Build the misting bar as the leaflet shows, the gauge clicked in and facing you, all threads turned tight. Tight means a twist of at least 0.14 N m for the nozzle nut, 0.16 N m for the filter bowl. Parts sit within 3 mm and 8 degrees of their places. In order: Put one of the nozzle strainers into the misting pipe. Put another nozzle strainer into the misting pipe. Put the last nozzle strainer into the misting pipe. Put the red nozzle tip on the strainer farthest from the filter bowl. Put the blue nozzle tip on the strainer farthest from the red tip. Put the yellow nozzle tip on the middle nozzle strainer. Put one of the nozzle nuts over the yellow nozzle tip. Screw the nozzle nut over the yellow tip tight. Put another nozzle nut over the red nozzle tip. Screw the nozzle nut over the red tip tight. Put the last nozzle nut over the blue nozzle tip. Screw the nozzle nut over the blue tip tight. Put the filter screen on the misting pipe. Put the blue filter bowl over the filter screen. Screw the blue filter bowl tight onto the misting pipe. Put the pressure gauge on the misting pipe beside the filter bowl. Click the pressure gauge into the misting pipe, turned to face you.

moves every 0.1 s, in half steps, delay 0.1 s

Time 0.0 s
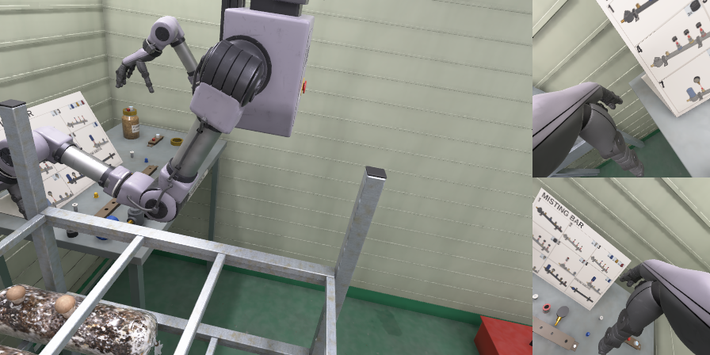C529 R397586545500600500401500517096t515488623i526605624m505606625r484606622l460602603e469597567 L355641424500600500599500483096t515512623i526395624m505394625r484394622l460398603e456615419

hold
R500494500 L500494500
R500480500e498480499 L500480500e500482500
R500462500e500464500 L500462500e500464500
R500452500e500452500 L498452499e500452500
R500456500e500456500 L500456500e500456500
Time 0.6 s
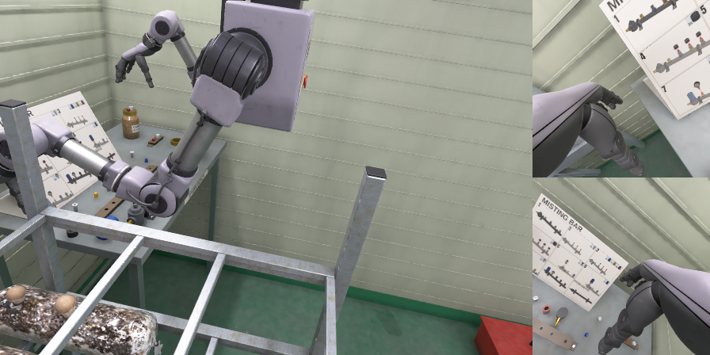C529 R397580545500600500401500517096t515488623i526605624m505606625r484606622l460602603e468593567 L355635424500600500599500484096t515512623i526395624m505394625r484394622l460398603e456611419

R500464500e504460500 L500464500e502458501
R500480500e504476500 L500480500e502472501
L500494500
hold
hold
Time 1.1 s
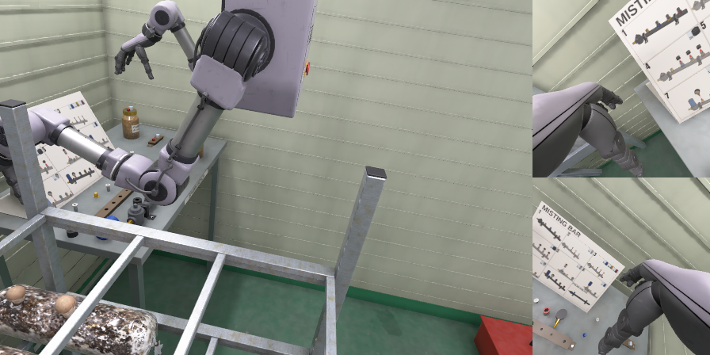C529 R398575545500600500401500517096t515488623i526605624m505606625r484606622l460602603e469586567 L355629424500600500599500483096t515512623i526395624m505394625r484394622l460398603e456603419

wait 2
Rm500497500
Rm500480498r501487501l501497502
Rm500453483r503461494l505476506
Ri500499500m500444459r505439468l512445493
Rm500460454r504448450l512440464
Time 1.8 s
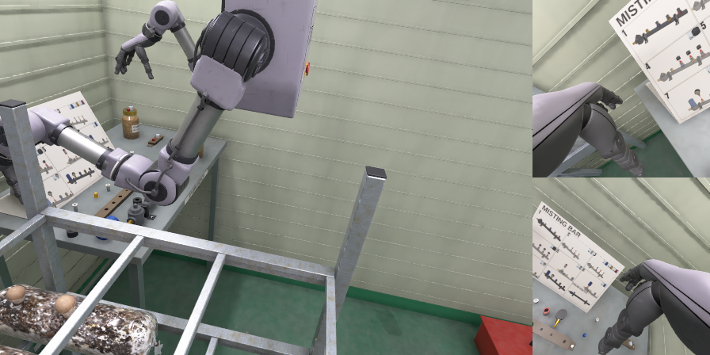C529 R398574545500600500401500517092t515488623i526605624m505584622r485590622l462595606e469586567 L355629424500600500599500483096t515512623i526395624m505394625r484394622l460398603e456603419

Rm500483466r501474452l507462452
Ri500501500
Rl500500488
Rt500501500i500497501m500500499l500501496
R497502503497502501500t500504501i499491501r500500499 L496488505502502501500
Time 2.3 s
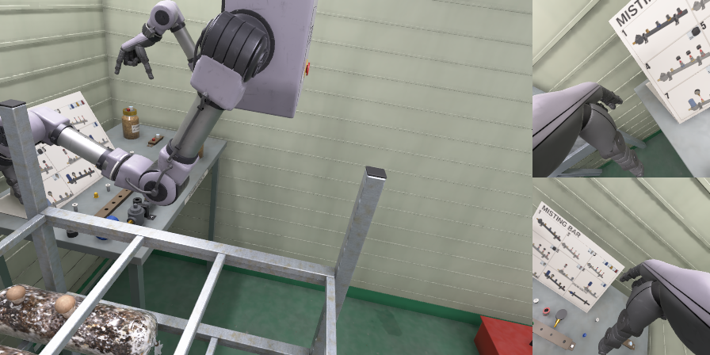C529 R398574545500600500401500517072t515488623i526605624m505543575r489540567l473537562e469586567 L355629424500600500599500483096t515512623i526395624m505394625r484394622l460398603e456603419

R491506505492504503500t500507501i499488501 L490474509501504503500
R484510507484508507500t500509501i499489500l500500499 L480448518504508506500
R479516509476512510500t500510501i499490500 L474428526505512509500
R473520513467518512500t500511500i499490500 L470400537506520511500
R468522515457522515500t500511500i499489500 L468378545509524515500
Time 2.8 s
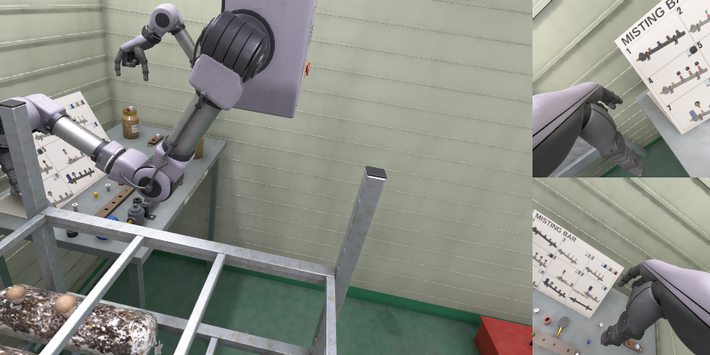C529 R394576545496599490402498522054t515498624i524590626m505543574r489540566l473538560e472585570 L351619427496600503597504478096t515512623i526395624m505394625r484394622l460398603e451601420

R468520515449526514500t500511500i499489500 L475366550510530517500
R471520514443528513500t500511500i499489500 L487366553509534519500
R472518515439530512500t500511500i499489500 L502368559509538521500
R474518515435532510500t500509500i500495500 L515372563511542522500
R475516518429536510500t500508500i500496500 L533384568510550524500
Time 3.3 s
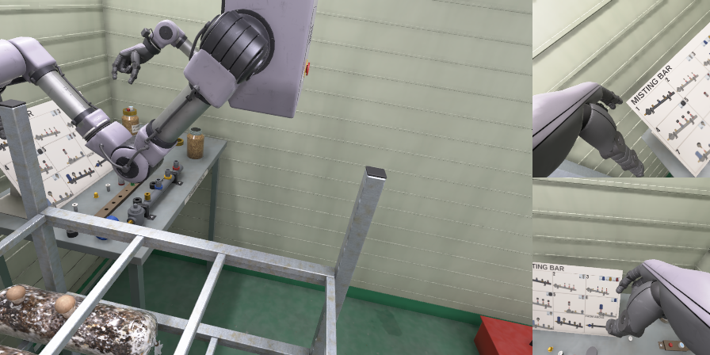C529 R386581548478584450410503544029t515514625i523573626m505543574r489540566l473537560e485584579 L346586441482598513586522453096t515512623i526395624m505394625r484394622l460398603e438592425

R479518519423538507500t500499499i500496499 L548402572512554524500
R481522520420540506500t501514497i499482495m500500498r500500498l500500498 L565436572515554521500
R483526521416542504500t500501500i500499500m500501500r500501500l500500499 L578466569517552518500
R486530518412542503500t499503501i500504501m500500501r500500501l500500501 L588500564521548511500
R489534515410542502500m500500501r500500501l500500501 L596526561526546504500
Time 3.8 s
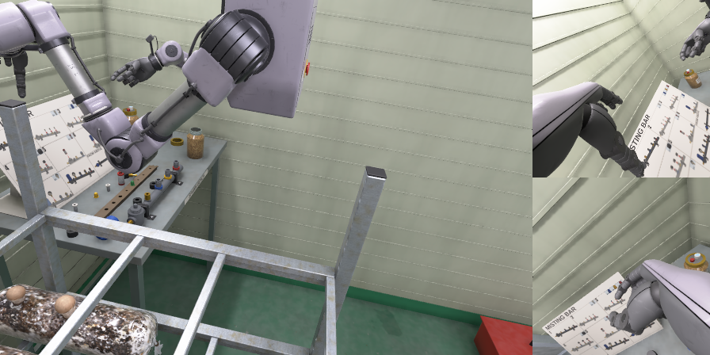C529 R379584551451534420428536559010t516526623i522559623m505544573r489540565l473538558e497587580 L359564460474590533550543425096t515512623i526395624m505394625r484394622l460398603e436589427

R493538506409542501500 L605550556530540495500
R496538498409540501500 L612564548533534488500
R499534493406538502500 L619572543537528478500
R501528487407536505500 L618574534537522472500
R501518487408534508500 L617574525540514465500
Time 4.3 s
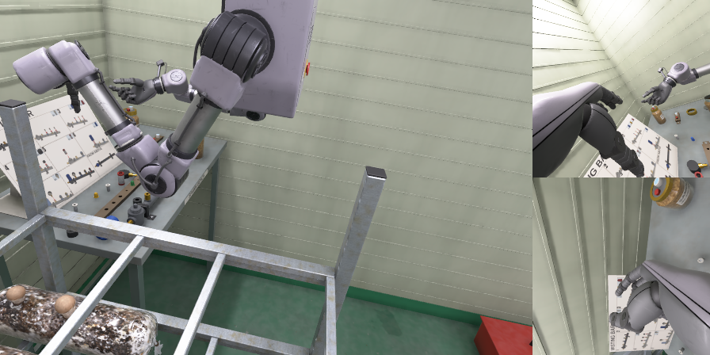C529 R376591554424472441446577534018t514524625i522569625m505544575r489540566l473538560e505598566 L387574475492578562527561426096t515512623i526395624m505394625r484394622l460398603e457603425

R502506490409534510500 L612570516538508460500
R501496498410534513500 L606566509536502454500
R500488504409536516500 L601562503536498450500
R502486516409536516500 L597560497535492447500
R505484526409536516500 L591558490532488444500
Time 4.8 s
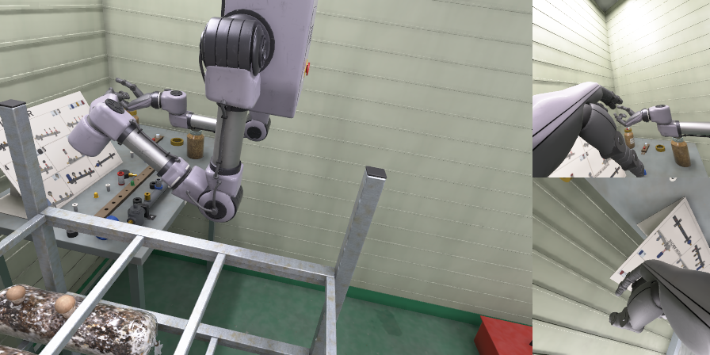C529 R376591555420440506440578483018t514524625i522569625m505544575r489540566l473538560e507608540 L416590480519551584547570447096t515512623i526395624m505394625r484394622l460398603e493610418

R506486537409538516500 L586560486529484441500
R508494542409538516500 L585564479526480437500
R509506541410536515500 L581570473523476434500
R508516538410534513500 L580578468520474430500
R506524528409532512500 L586592460515470428500
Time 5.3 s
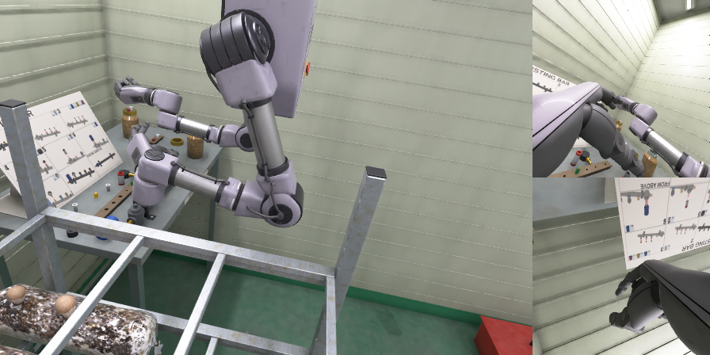C529 R379590567441464572420540455018t514524625i522569625m505544575r489540566l473538560e502610522 L439605476522515596586543474096t515512623i526395624m505394625r484394622l460398603e528602410

R506532522408528508500 L590602455509468426500
R501536509412524505500 L592608451504468428500
R497538497415522502500 L588608450499470435500
R494536482418518501500 L589608448494472441500
R493534471419514497500 L591608447491474444500
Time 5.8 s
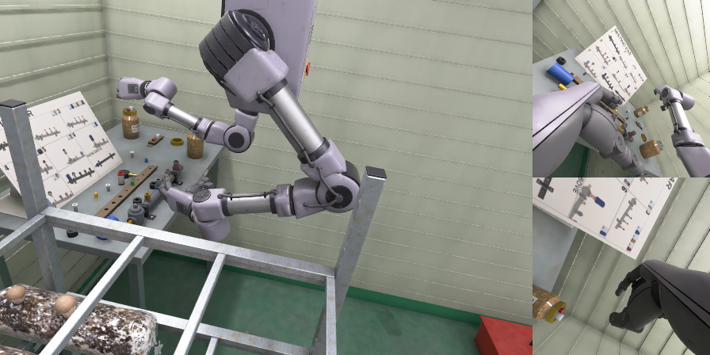C529 R381602572462531587408498461018t514524625i522569625m505544575r489540566l473538560e492608514 L461631464497501600598482503096t515512623i526395624m505394625r484394622l460398603e553583403

R493530460423510492500 L589606448488478450500
R492522451427506489500 L586604449486480455500
R495514444432502487500 L582606447482484460500
R499508439435498484500 L579610444478488463500
R504498437439496479500 L564616444477492467500
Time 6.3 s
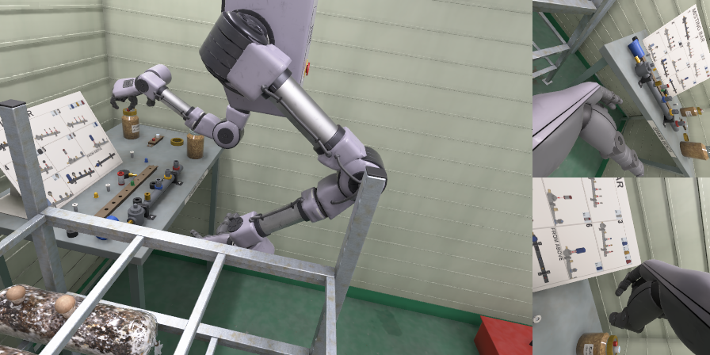C529 R379611559473582550404482476018t514524625i522569625m505544575r489540566l473538560e483606515 L484660450480517597579444526096t515512623i526395624m505394625r484394622l460398603e560573399

R510490439443492476500 L549620444477496473500
R513486443451490478500 L525616450476500479500
R516484455462492478500 L502598460479504487500
R516486467473492482500 L488574471484506491500
R513488479484494487500 L483552482489504495500
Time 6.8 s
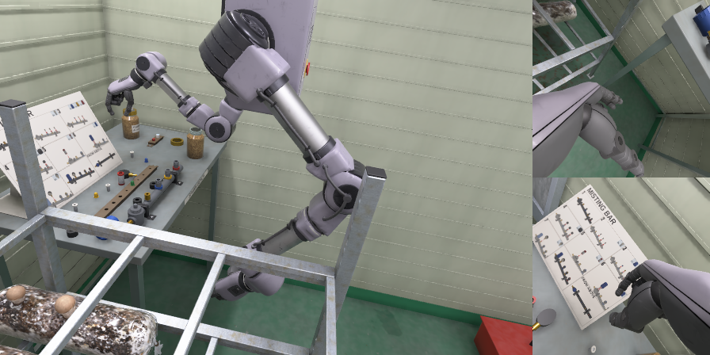C529 R383610542489599506403490477018t514524625i522569625m505544575r489540566l473538560e476604521 L494689436483539591564435540096t515512623i526395624m505394625r484394622l460398603e553582397

R509494489490496492500 L490528492492502499500
L495512496
hold
R499500502
hold
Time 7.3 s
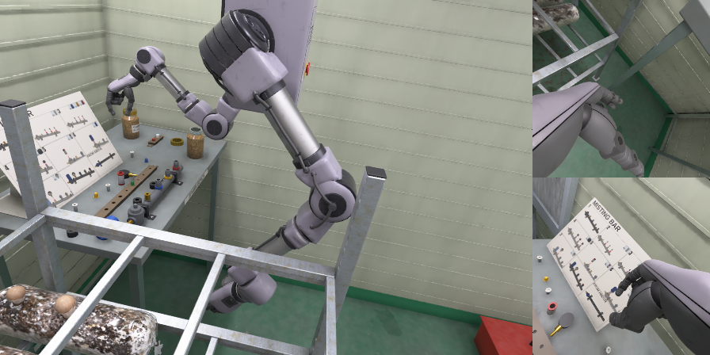C529 R385608539495600497403495475018t514524625i522569625m505544575r489540566l473538560e474603524 L491697434486544589564436542096t515512623i526395624m505394625r484394622l460398603e548586397

hold
B500500502
B499500510
B497501523
B494501539
B492502552
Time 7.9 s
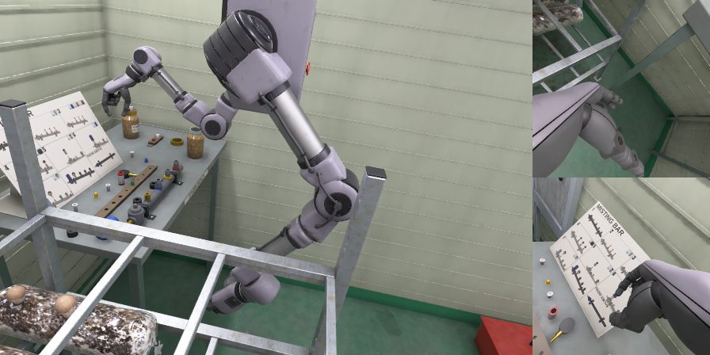C529 R382608533495600497405495471018t514524625i522569625m505544575r489540566l473538560e472603522 L493697433482544588562436545096t515512623i526395624m505394625r484394622l460398603e551586398

B491502563
B491502571
B490502574
B490502576
B490502574
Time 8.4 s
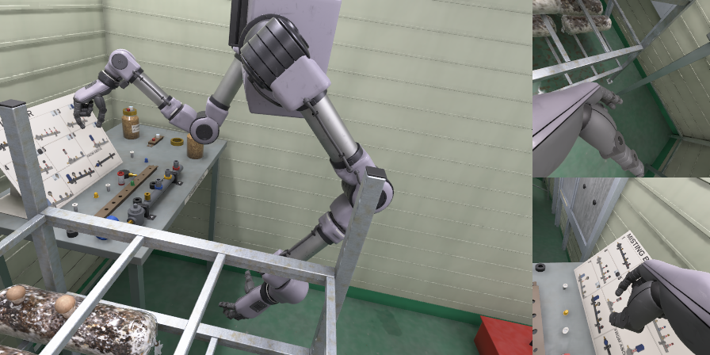C529 R374608499496600496414495449018t514524625i522569625m505544575r489540566l473538560e465603511 L506697428461544581549436559096t515512623i526395624m505394625r484394622l460398603e569586408

B491502567
B492502557
B494501545
B496501532
B498500516
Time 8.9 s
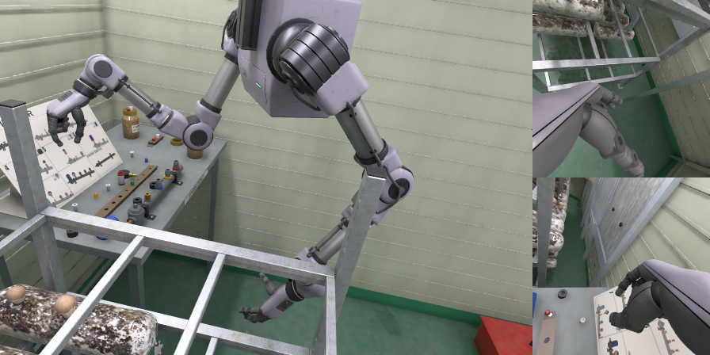C529 R374608468497600495427495432018t514524625i522569625m505544575r489540566l473538560e460603498 L519697427445544571536436568096t515512623i526395624m505394625r484394622l460398603e585586422

hold
hold
hold
hold
hold
R500518500
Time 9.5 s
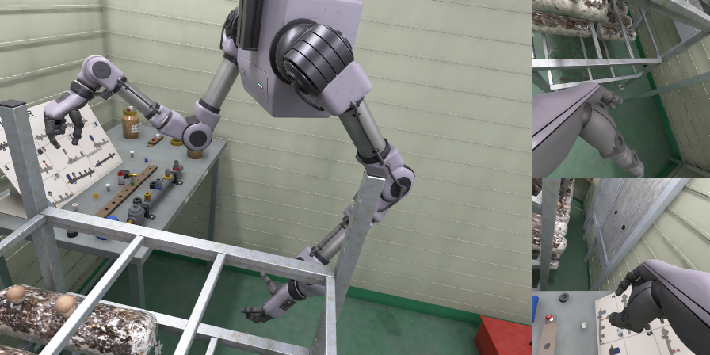C529 R374608466497600495428494430018t514524625i522569625m505544575r489540566l473538560e459603497 L519697427444544570535436569096t515512623i526395624m505394625r484394622l460398603e587586424

R500542500
R501574498
R499598497
R500614496
R499624497
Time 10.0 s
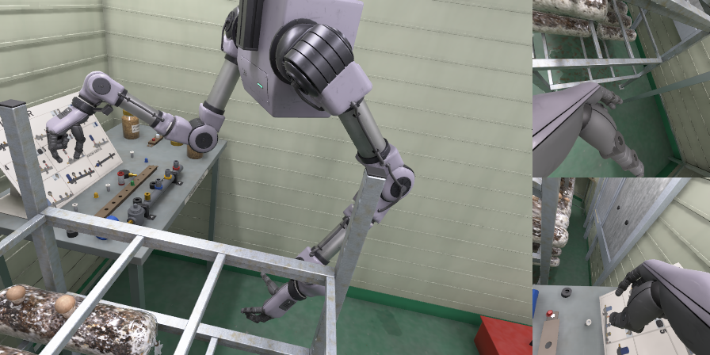C529 R374622465498600495428495430018t514524625i522569625m505544575r489540566l473538560e464605499 L519697427444544570535436569096t515512623i526395624m505394625r484394622l460398603e587586424

R501620498
R501610498499500502500
R501586498
R501560498
R498528499
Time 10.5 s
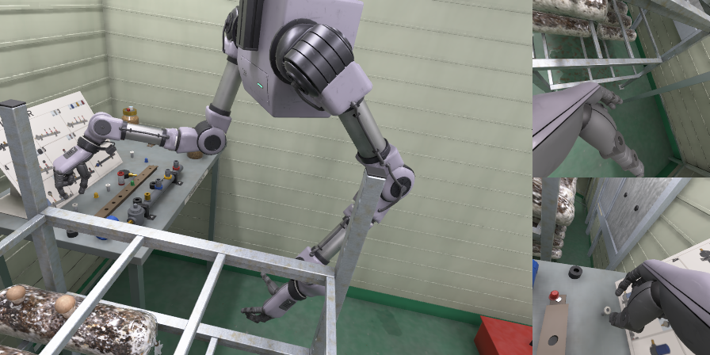C529 R374651465497600495429495430018t514524625i522569625m505544575r489540566l473538560e470607501 L519697427444544570535436569096t515512623i526395624m505394625r484394622l460398603e587586424

hold
hold
hold
hold
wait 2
R500514500
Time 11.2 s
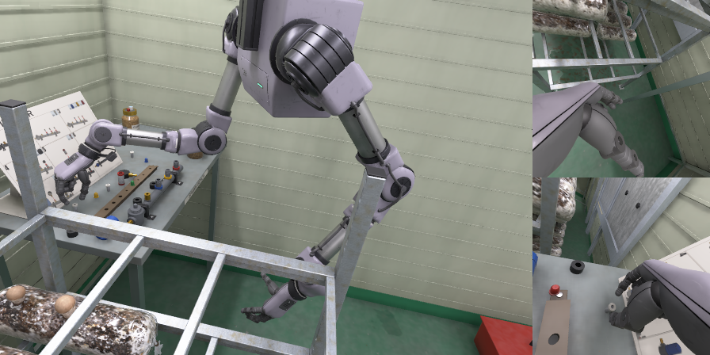C529 R374654465497600495428494430018t514524625i522569625m505544575r489540566l473538560e470607502 L519697427444544570535436569096t515512623i526395624m505394625r484394622l460398603e587586424

R499528497
R499534497
R498530499
R499520502
hold
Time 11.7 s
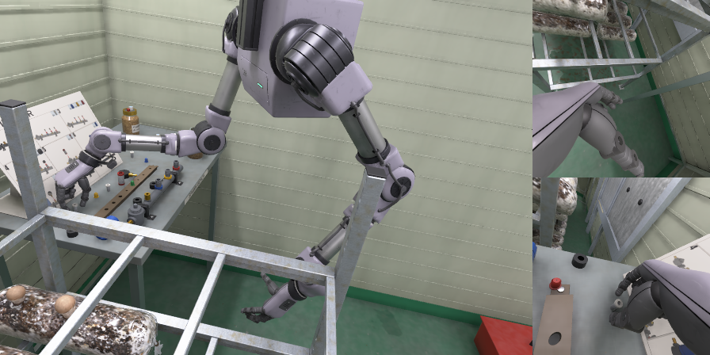C529 R374661464497600495428494430018t514524625i522569625m505544575r489540566l473538560e469607501 L519697427444544570535436569096t515512623i526395624m505394625r484394622l460398603e587586424

R500500500
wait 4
Rt501506500i500497500
Rt501507500i500496500
Rt500507500i499496500
Rt500506500i500496500
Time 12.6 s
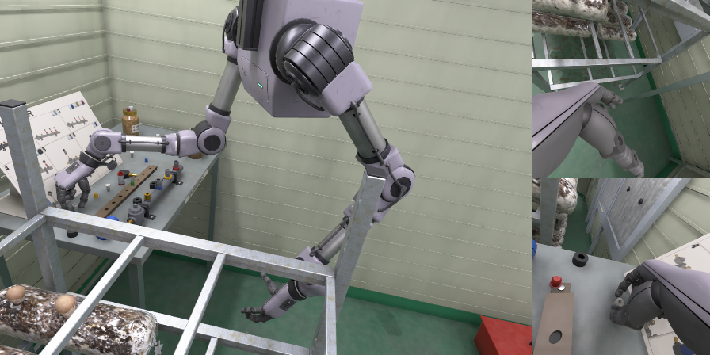C529 R374661464497600495428494430011t515529625i522566625m505544575r489540566l473538560e469607502 L519697427444544570535436569096t515512623i526395624m505394625r484394622l460398603e587586424

Rt500505500i500496500
Rt500505500i500495500
Rt500506500i500495500
Rt500506500i500495500
Rt500506500i500495500
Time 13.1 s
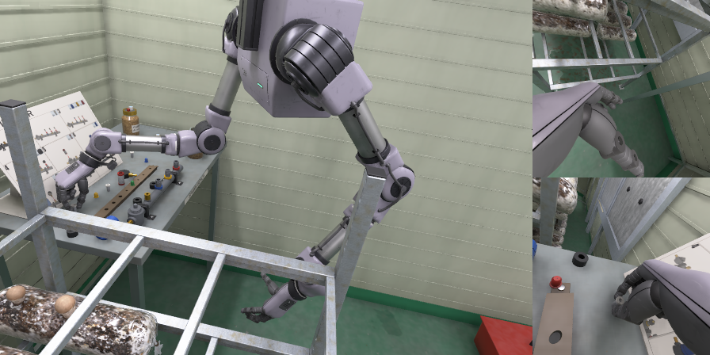C529 R374661464497600495428494430000t515537625i522559626m505544575r489540566l473538560e469607502 L519697427444544570535436569096t515512623i526395624m505394625r484394622l460398603e587586424

Rt501503499i500497499
Rt501507497i499493497m500500497r500500498l500500498
Rt501508497r500500497
R500492500t501510497i499491497m500500497l500500497
R500480500m500500497r500500497
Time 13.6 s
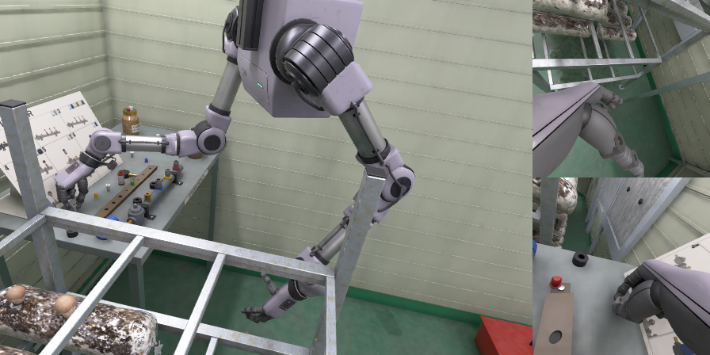C529 R374661464497600495428494430000t514538625i521558625m505544572r489540564l473538558e469607502 L519697427444544570535436569096t515512623i526395624m505394625r484394622l460398603e587586424

R503464508t502508498i499492498m500500497r500500497l500500498
R507452520500502500500t503506499i500494499m500500497l500500498
R513442542500504500500m500500497r500501498l500501498
R518436561500506500500m500500499
R522436572500508500500t502506498
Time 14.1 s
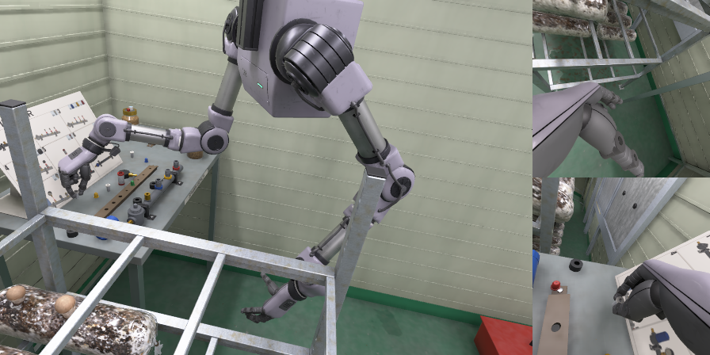C529 R376649470496600495427494432000t514538625i521558626m505544567r489541560l473538555e472608505 L519697427444544570535436569096t515512623i526395624m505394625r484394622l460398603e587586424

R519442569501508498500t502507497i500493497
R517454554501506498500t502508497i500492497
R512464539500504500500i499492497m500500499r500501499
R508480523t502509497i499491497m500501498l500501499
Rt502507498i500494498
